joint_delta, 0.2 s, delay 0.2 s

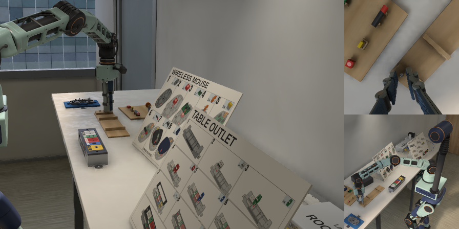R joints -36 71 30 46 -31 68 -85, 490 500 36, 1 -1 -100, -58 -81 0, 21. Torso joints 376. Base. Camera 142 -1212 502, 34 90 -27, 94 -34 3

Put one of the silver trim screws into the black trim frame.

R500500500499500500500479 B500500500
